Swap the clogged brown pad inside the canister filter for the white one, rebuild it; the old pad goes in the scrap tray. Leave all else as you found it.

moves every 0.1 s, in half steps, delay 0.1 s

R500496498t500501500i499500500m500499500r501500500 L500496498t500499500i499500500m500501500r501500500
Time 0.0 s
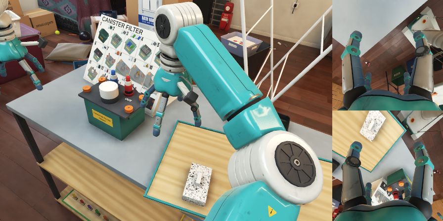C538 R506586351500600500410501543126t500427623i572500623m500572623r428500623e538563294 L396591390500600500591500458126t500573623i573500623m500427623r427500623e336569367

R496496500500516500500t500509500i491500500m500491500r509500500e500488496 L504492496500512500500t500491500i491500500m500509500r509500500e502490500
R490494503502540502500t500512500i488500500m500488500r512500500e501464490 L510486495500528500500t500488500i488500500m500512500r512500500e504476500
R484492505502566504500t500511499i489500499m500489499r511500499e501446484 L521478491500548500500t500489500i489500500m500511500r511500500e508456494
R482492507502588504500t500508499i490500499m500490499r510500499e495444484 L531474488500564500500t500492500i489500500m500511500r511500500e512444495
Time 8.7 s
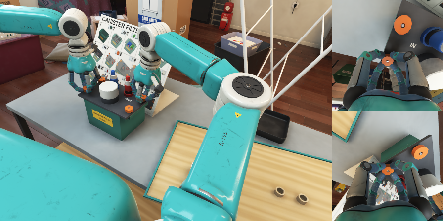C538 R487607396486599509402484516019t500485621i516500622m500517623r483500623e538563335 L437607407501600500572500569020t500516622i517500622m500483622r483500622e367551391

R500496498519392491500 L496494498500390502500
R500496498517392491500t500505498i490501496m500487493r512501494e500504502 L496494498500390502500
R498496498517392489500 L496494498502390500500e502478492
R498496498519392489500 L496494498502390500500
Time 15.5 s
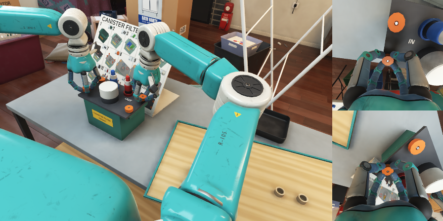C538 R486607397486599509407483534020t500484621i516500622m500518623r483500622e538563335 L437607407500600500582500557021t500517622i517500622m500483622r483500622e367551391

R498496498517390491500 L498494498502390500500
R498496498517392491500e500504502 L498496498500390500500
R498496498519392491500t500503499i492501497m500489494r509501496 L498494498500390500500
R498496498519392491500t500502500i495501499m500491496r507501497 L498494498500392500500e504480494
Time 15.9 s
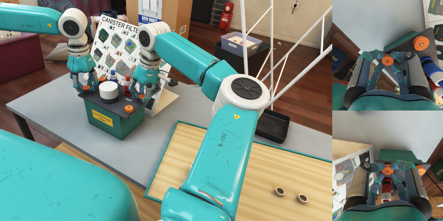C538 R487607397485599509412491453020t500484621i516500621m500517623r483500622e538565335 L437607407500600500512500599021t500517622i516500622m500483622r482500622e367549390

R498496498519392489500i495501499r507501497 L498494498502390502500t500493497i490500495
R498498498519392489500i494501498m500492496r507501497 L498494498502390500500
R498498498517392489500t500503498i494501498r507501497 L498494498500390500500
R498498498517390489500t500504497i493501497r508501496e502502498 L498494500500390500500
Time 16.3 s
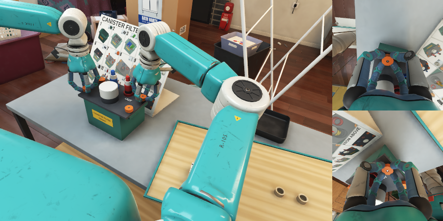C538 R486607397486598510475506403021t500483622i517500622m500517622r483500622e538566335 L437607407500600500435500576020t500517622i516500622m500483622r482500622e368545389

R498498498517390491500t500505497i492501497m500491496r509501496 L498494500502390500500
R498498498515400491500t500506497i491501496m500490495r510501495 L498494498502398500500
R498498498510438495500t500507497i490501496r510501495 L498496500500436500500
R498498498504478498500i490501496r510501495 L498494500
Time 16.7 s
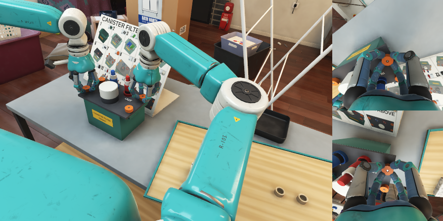C538 R486607397485598509542515410020t500483622i517500622m500516622r483500622e538567335 L437607407500600500402500517021t500516622i517500622m500482622r483500622e369542388

Ri490501496r510501496
R500498498500500500500i490501496r510501496
Ri490501496
R498498498500502500500t500505498i493500497m500493497r508500497 Lt500496498i492500497m500509496r508500497
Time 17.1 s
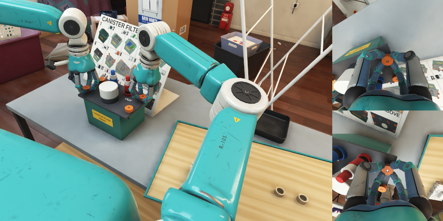C538 R486607397485598509543515411020t500483622i517500622m500516621r483500622e538567335 L437606407500600500401500516021t500516622i517500622m500482622r483500622e369542388

R498498498498512500500t500502499i497500499m500497499r503500499 L498494500500512500500t500499499i497500499m500503499r503500499
R500498498496528502500t500499500i501500500m500501500r499500500 L498494500500530500500t500501500i501500500m500499500r499500500
R500496498492562508500t500498500i502500500m500502500r498500500 L498496498500564500500t500502500i502500500m500498500r498500500e498504502
R500494496487594509500t500497500i503500500m500503500r497500500 L498496498500596500500t500504501i503500500m500497500r496500500
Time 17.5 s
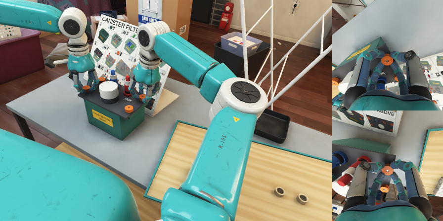C538 R486607397485598509519512402023t500481622i518500622m500518622r482500622e538567335 L437606407500600500409500541024t500518622i518500623m500480623r482500622e368542388

R500494496483608511500e502490498 L500498498500610500500t500503500
R500494498483610511500 L500498498500612500500i502500500r498500500
R502494500483612511500 L500498498500614500500t500501500i502500500m500499500
R500494498483612511500t500499500i502500500m500502500r498500500e500492500 L500498498498614500500t500502501i502500500m500498500r499500501
